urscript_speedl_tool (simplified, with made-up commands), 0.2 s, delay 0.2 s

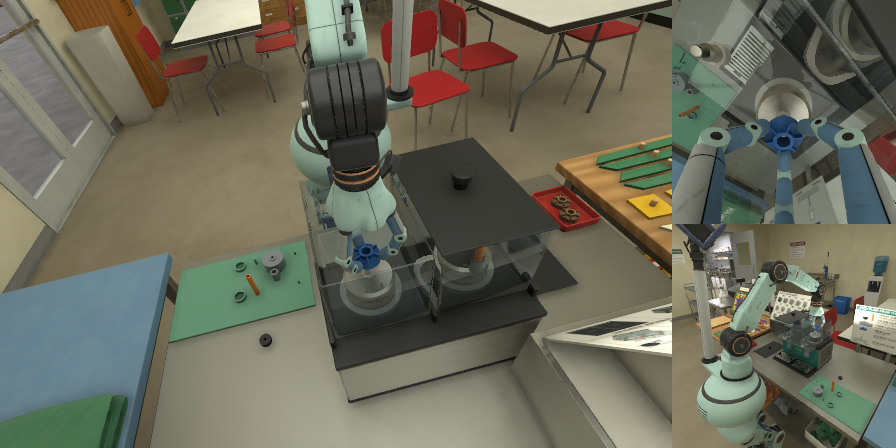R -11 405 334, 0 100 0, 41 0 -91, 37, tips 0 -26 146, 22 13 147, -23 14 146. Base. Camera 1418, -10 70 70, 99 15 0

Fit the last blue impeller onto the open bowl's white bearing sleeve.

speedl(in_tool([0.000, 0.000, 0.000, 0.00, 0.00, 0.00]), a=5)
rq_move(216)
set_thumb([0.000, 0.000, 0.000])
set_index([0.000, 0.000, 0.000])
set_middle([-0.001, -0.007, -0.003])
set_base([0.000, 0.000, 0.00])
